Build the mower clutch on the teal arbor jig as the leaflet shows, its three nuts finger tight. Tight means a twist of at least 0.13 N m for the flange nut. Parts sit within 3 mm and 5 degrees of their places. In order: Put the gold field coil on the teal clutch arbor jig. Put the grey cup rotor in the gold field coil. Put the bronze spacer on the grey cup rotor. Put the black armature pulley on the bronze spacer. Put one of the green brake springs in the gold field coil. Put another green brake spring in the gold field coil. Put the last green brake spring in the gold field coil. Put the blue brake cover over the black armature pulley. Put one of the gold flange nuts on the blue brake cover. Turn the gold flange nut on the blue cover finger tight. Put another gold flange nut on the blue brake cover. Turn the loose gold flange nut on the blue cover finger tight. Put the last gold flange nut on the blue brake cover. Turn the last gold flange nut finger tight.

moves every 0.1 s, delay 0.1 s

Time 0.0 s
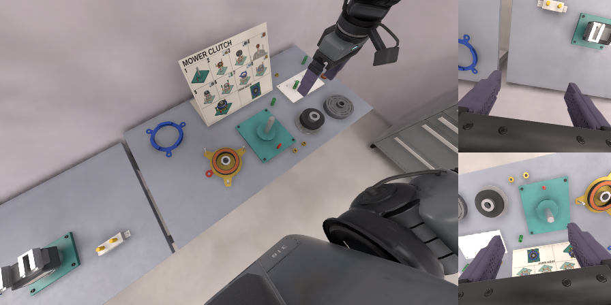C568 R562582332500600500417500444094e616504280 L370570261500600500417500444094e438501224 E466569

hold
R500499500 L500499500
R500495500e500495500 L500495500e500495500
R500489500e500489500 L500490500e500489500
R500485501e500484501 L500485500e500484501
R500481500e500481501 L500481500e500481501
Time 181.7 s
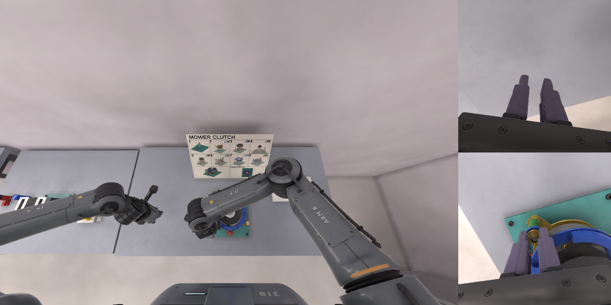C567 R481701242500600500520500598016e541607275 L419688254500600500586500450020e360578233 E500567

R500500500500554500500e500502499
R500500500500554500500e500502499
R500500500500555499500e498499500
R500500500500555499500e499500499
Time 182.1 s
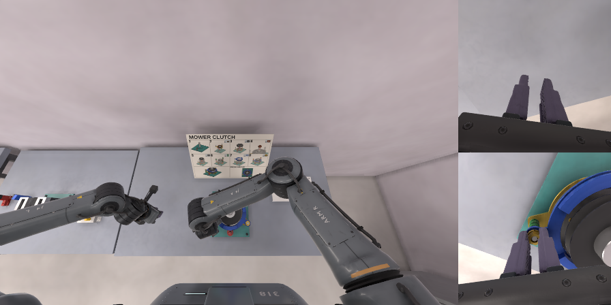C567 R481701242500600500586500551016e542608275 L419688254500600500586500450020e360578233 E500567

R500500500501555500500e499500500
R500500500501555500500e498498501
R500500500500554499500e499500500
R500500500500554499500e499499500
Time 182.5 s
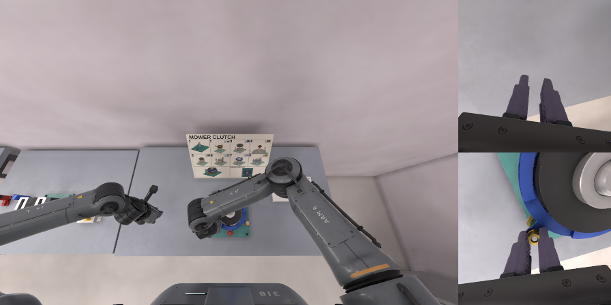C567 R481701242500600500592500461016e541607275 L419688254500600500586500450020e360577233 E500567

R500500500500555500500e500500500
R500500500500555500500e499499500
R500500500500554500500e501502499
R500500500500554500500e500502499
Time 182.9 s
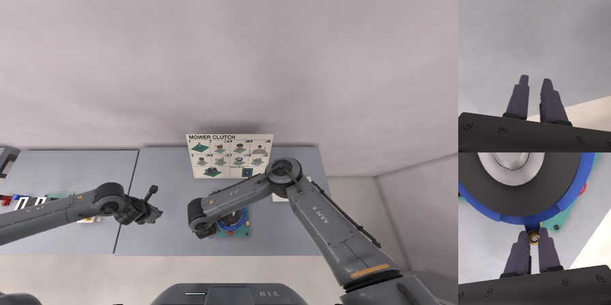C567 R481701242500600500533500406016e541608275 L419688254500600500586500450020e360578233 E500567

R500500500500555499500e499500500
R500500500500555499500e500501499
R500500500501554500500e500501499
R500500500501548500500e500501500
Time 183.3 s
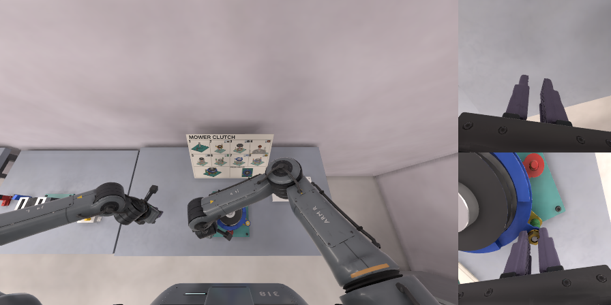C567 R481701242500600500452500412016e542608275 L419688254500600500586500450020e360578233 E500567

R500500500500539500510
R500500500500524500500
R500500500500509500500
R500500500500502500500
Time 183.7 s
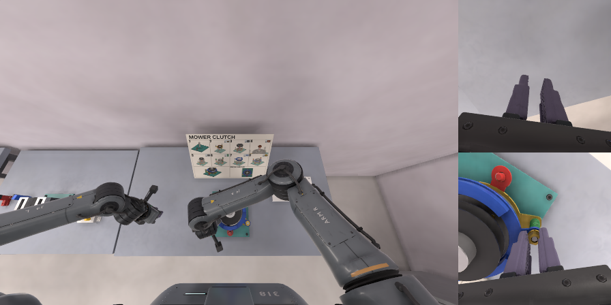C567 R481701242500600500423500436018e542610274 L419688254500600500586500450020e360577233 E500567

hold
hold
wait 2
R500500500500481500500
R500500500500461500500e492485506
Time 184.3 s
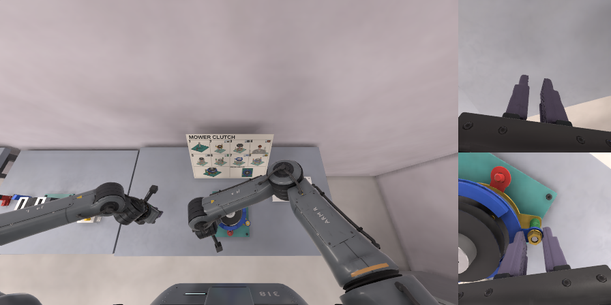C567 R481701242500600500425500434026e543610274 L419688254500600500586500450020e360577233 E500567

R500500500500452500500
R500500500500448500500
R501500500500446500500
R500499500499446500500e493488504
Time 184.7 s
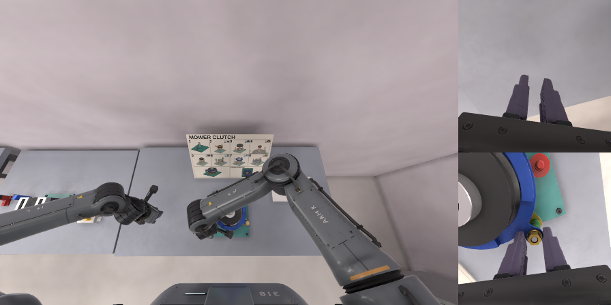C567 R481701242500600500490500400026e539604276 L419688254500600500586500450020e360578233 E500567

R500499500499446500500e496494502
R500500500500445500500e499499500
R500500500500445500500e500501499
R500500500500446500500e498498500
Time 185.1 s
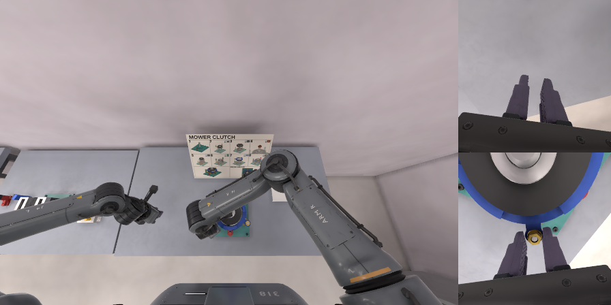C567 R481701242501600500574499433026e537600277 L419688254500600500586500450020e360578233 E500567

R500500500500446500500e500500500
R500500500500445500500e502503499
R501500500500445500500e501501500
R500500500500446500500e501501500
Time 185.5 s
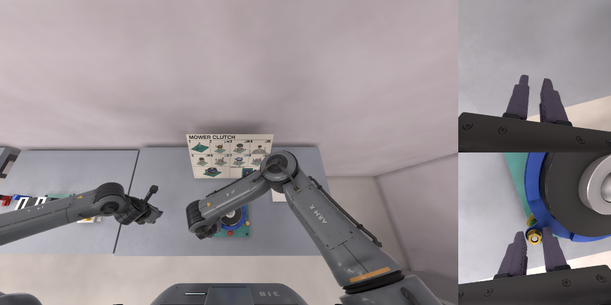C567 R481701242501600500600499500026e537601277 L419688254500600500586500450020e360578233 E500567

R500500500499446500500e500499501
R500500500499445500500e500498501
R500500500500445501500e500500500
R500500500500446501500e499498500
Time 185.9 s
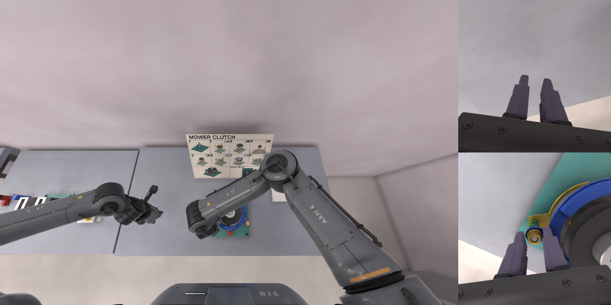C567 R481701242500600500559500580026e537600277 L419688254500600500586500450020e360577233 E500567

R500500500500446500500e500500500
R500500501500445500500e502503499
R500500500500445500500e501501500
R500500500500445500500e500501500
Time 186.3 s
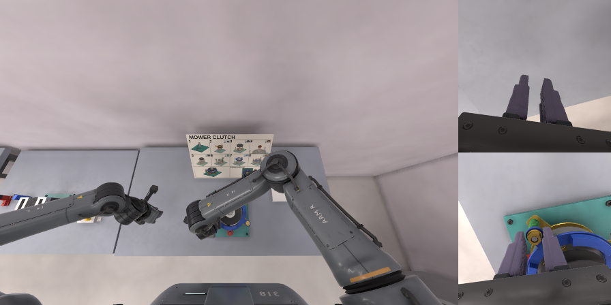C567 R481701242500600500480500598026e537600277 L419688254500600500586500450020e360578233 E500567

R500500500499446500500e499499500
R500500500499447500500e500499500
R500500500500451500500e500500500
R500500500500459500474e501503499
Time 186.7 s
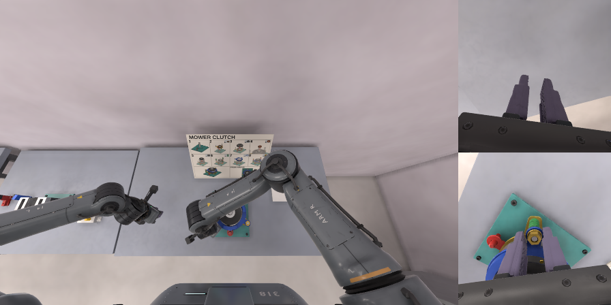C567 R481701242501600500416501555026e537600277 L419688254500600500586500450020e360578233 E500567

R500500500500476500500
R500500500500493500500
R500500500500501500500
R500500500500505500500
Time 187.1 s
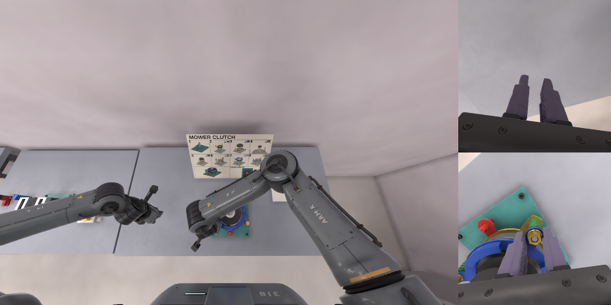C567 R481701242501600500407501536025e537601277 L419688254500600500586500450020e360578233 E500567

R500500500500518500500
R500500500500532500500
R500500500500543500500
R500500500500549500500
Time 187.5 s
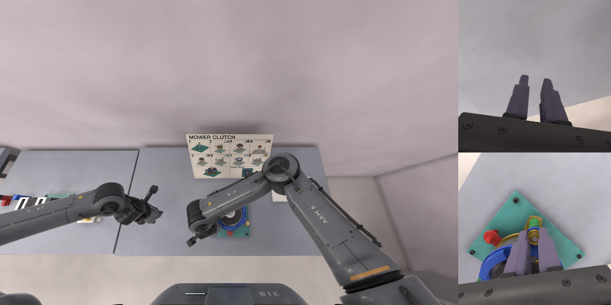C567 R481701242501600500432500573016e540605276 L419688254500600500586500450020e360578233 E500567

R500500500500551500500e505509497
R500500500500552500500e503506498
R500500500500552500500e500501499
R500500500500552500500e500500500
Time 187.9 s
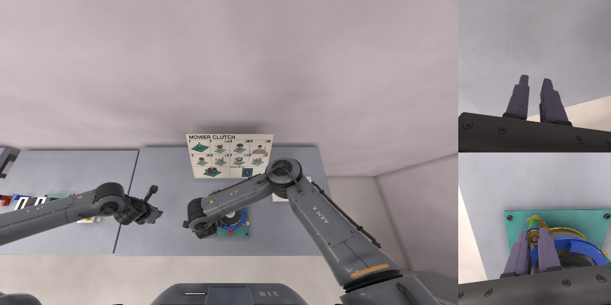C567 R481701242500600500503500600016e541607275 L419688254500600500586500450020e360577233 E500567

R500500500501552500500e499499500
R500500500501552500500e500502499
R500500500500552500500e499500499
R500500500500552499500e498498501
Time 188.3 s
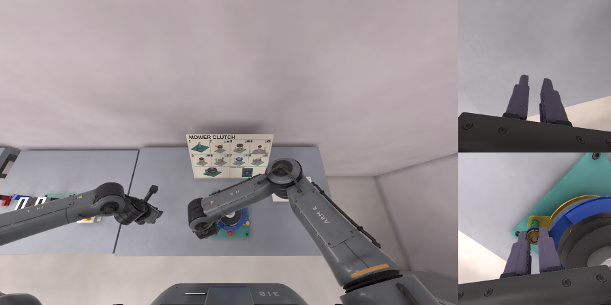C567 R481701242500600500574500568016e542608275 L419688254500600500586500450020e360578233 E500567

R500500500500552499500e499500500
R500500500500552500500e500500500
R500500500500552500500e501501499
R500500500501551500500e499499500
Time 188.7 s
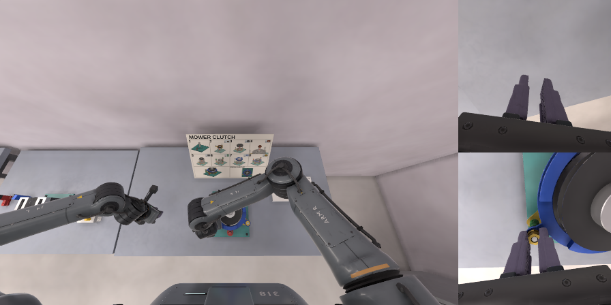C567 R481701242500600500600500495016e542608275 L419688254500600500586500450020e360578233 E500567

R500500500501551499500e500502499
R500500500500552499500e499500500
R500500500500552500500e500500500
R500500500500550500500e500499501
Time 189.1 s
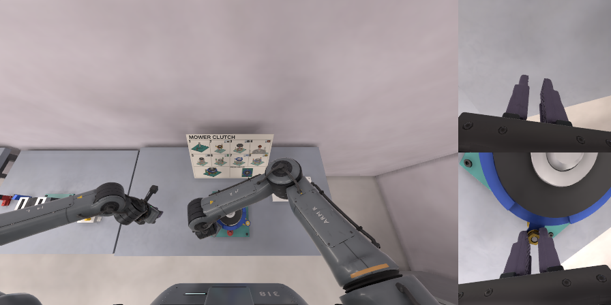C567 R481701242501600500574500433016e541608275 L419688254500600500586500450020e360578233 E500567

R500500500500543500500
R500500500500535500500e500500500
R500500500500532500500e498495502
R500500500500530500500
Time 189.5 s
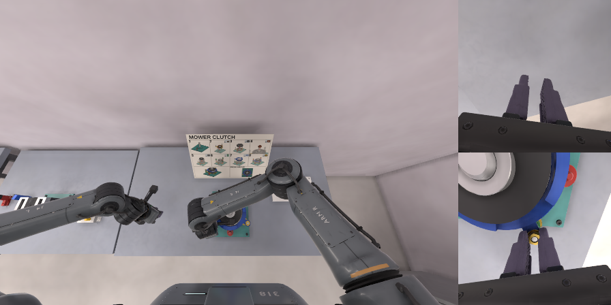C567 R481701242500600500516500401016e541608275 L419688254500600500586500450020e360578233 E500567

R500500500500527500500e501503499
R500500500500523500500e497496502
R500500500500514500500
R500500500500506500500
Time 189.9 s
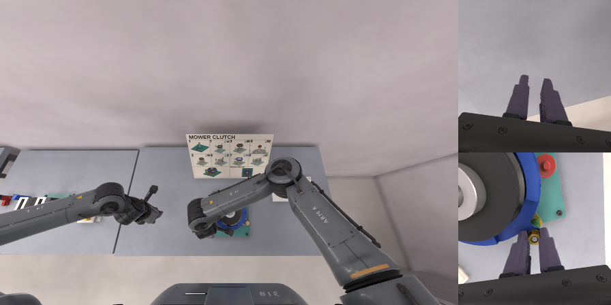C567 R481701242500600500487500401017e541607275 L419688254500600500586500450020e360577233 E500567

hold
hold
R501500500500501500510
hold
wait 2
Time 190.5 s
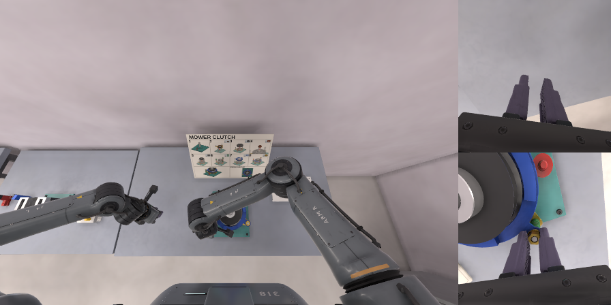C567 R481701242500600500484500401017e541607275 L419688254500600500586500450020e360577233 E500567

hold
hold
R500491500e498493503
R501475501e494477510
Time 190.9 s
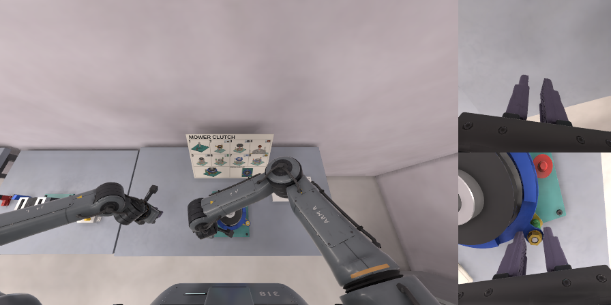C567 R481701242500600500484500401027e541607275 L419688254500600500586500450020e360577233 E500567

R507466505500497500504e496460518
R520467510500492500500e508457520
R532475515500485499500e524464519
R538484518499478499500e535472516
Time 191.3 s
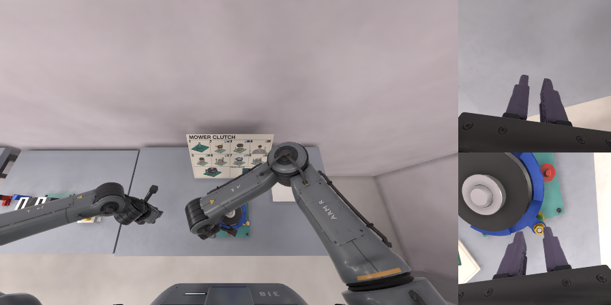C567 R487687245500600500492500400027e545589284 L419688254500600500586500450020e360577233 E500567

R539492521499474500500
R540497523500473500500
R540501525500473500500e548490504
R540504526500473500500
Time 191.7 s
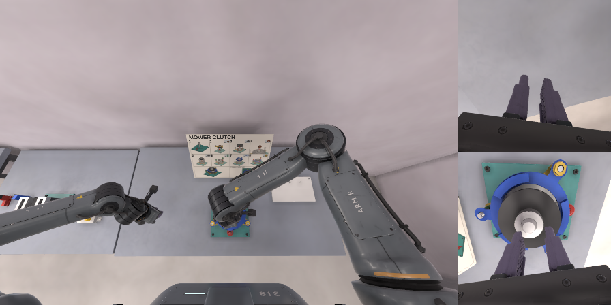C567 R504684254500600500531500405031e564582287 L419688254500600500586500450020e360578233 E500567

R541506527500473500500
R540507529500473500500
R540509530500472500500
R540510531500472500500
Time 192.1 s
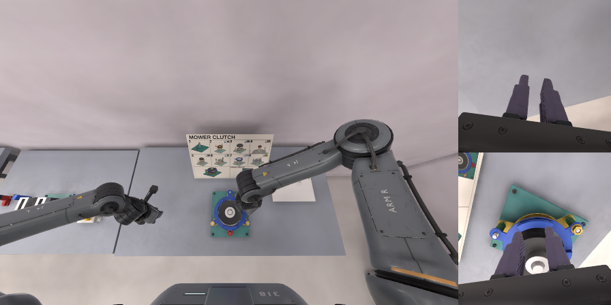C567 R522687267500600500567500426031e583577286 L419688254500600500586500450020e360578233 E500567

R540511532500473500500e541498487
R540511534500473500500e541504484
R540511535500473500500e537508482
R540510536500473500500e531503484
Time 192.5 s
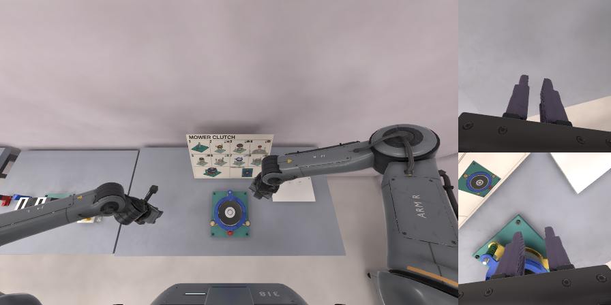C567 R538691279500600500589500454031e597576281 L419688254500600500586500450020e360578233 E500567

R540510536500473500500e524503486
R538510538500474500500e518503489
R537512538500474500500e512508491
R536515538501475500500e508508493
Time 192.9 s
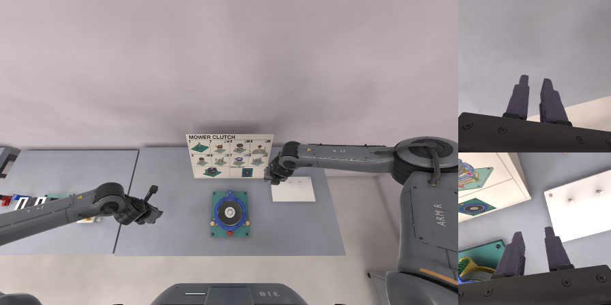C567 R558696298500600499600500498031e609579274 L419688254500600500586500450020e360577233 E500567

R535519537501476500500e502512496
R533522536500477500500e494514501
R528524531500483500500
R520524524501492500500
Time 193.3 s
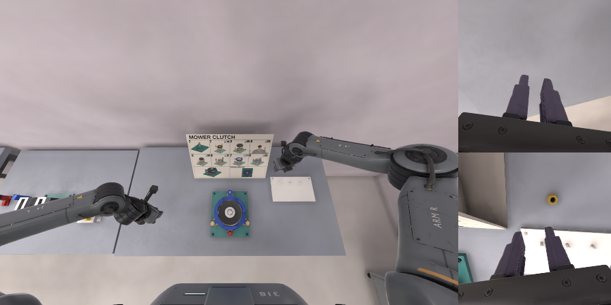C567 R573705314500600499595500532031e607584274 L419688254500600500586500450020e360577233 E500567

R512519514501497500500
hold
R501501501
hold
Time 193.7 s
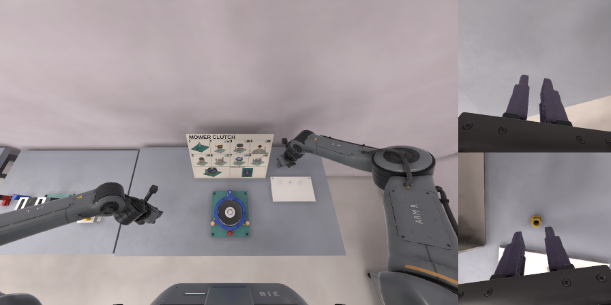C567 R577711319500600500593500537031e604588275 L419688254500600500586500450020e360577233 E500567

R500500500
R500505501500494500500
R500513503500482500500
R500519503500476500500e488514502
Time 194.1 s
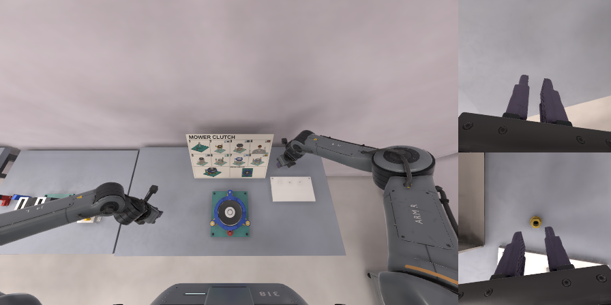C567 R578713319500600500590500543031e602589275 L419688254500600500586500450020e360577233 E500567

R501520503500477500500e488517501
R501518502500483500500e490516499
R500514501e494514497
R500510500
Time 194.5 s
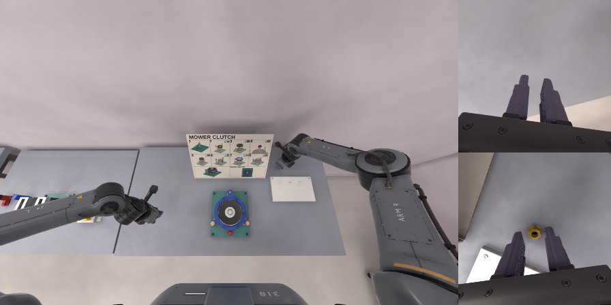C567 R578721320500600500573500568031e598596275 L419688254500600500586500450020e360577233 E500567

hold
R500500500500500500468
hold
hold
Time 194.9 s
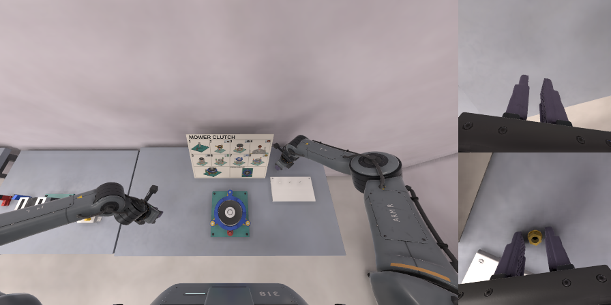C567 R578723320500600500573500568031e597597275 L419688254500600500586500450020e360578233 E500567

hold
hold
hold
hold
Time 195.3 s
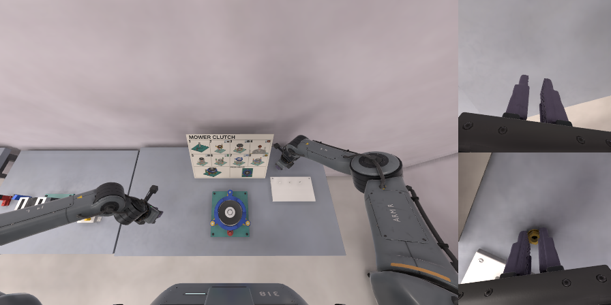C567 R578723320500600500573500568016e597597275 L419688254500600500586500450020e360578233 E500567

hold
R500484500
R500467500
R501455502
R500451500
